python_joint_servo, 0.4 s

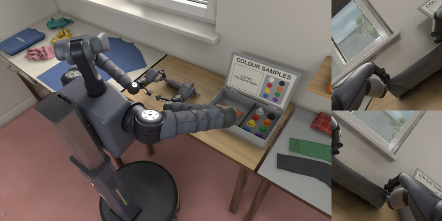R joints 71 35 -112 123 -24 -92 109, 531 -88 73, 71 3 -70, 70 1 71, 0, tips 16 42 122, 23 56 125, 6 55 124, -10 42 56, -22 42 51. L joints 78 42 -120 123 -27 -81 116, 541 120 72, 71 -10 -70, -70 6 -71, 0, tips 17 -44 122, 23 -57 124, 7 -56 124, -10 -43 56, -22 -42 51. Torso joints 600. Base. Camera -259 -649 1006, 47 47 -75, 61 -79 -11
right.servo_j([1.235, 0.617, -1.961, 2.140, -0.424, -1.599, 1.904])
right.gripper.move(0.000)
right.move_thumb(0.016, 0.042, 0.122)
right.move_index(0.023, 0.056, 0.125)
right.move_middle(0.006, 0.055, 0.124)
right.move_ring(-0.010, 0.042, 0.056)
right.move_little(-0.022, 0.042, 0.051)
left.servo_j([1.359, 0.741, -2.102, 2.152, -0.474, -1.421, 2.028])
left.gripper.move(0.000)
left.move_thumb(0.017, -0.044, 0.122)
left.move_index(0.023, -0.057, 0.124)
left.move_middle(0.007, -0.056, 0.124)
left.move_ring(-0.010, -0.043, 0.056)
left.move_little(-0.022, -0.042, 0.051)
torso.move(0.600)
base.move(0.000, 0.000, 0.000)

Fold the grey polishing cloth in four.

right.servo_j([1.183, 0.612, -1.977, 2.153, -0.457, -1.629, 1.911])
right.move_thumb(0.018, 0.058, 0.116)
right.move_index(0.022, 0.049, 0.122)
right.move_middle(0.006, 0.048, 0.120)
right.move_ring(-0.010, 0.043, 0.056)
left.servo_j([1.306, 0.742, -2.117, 2.167, -0.510, -1.452, 2.029])
left.move_thumb(0.019, -0.065, 0.112)
left.move_index(0.022, -0.046, 0.120)
left.move_middle(0.006, -0.045, 0.119)
left.move_little(-0.021, -0.041, 0.051)
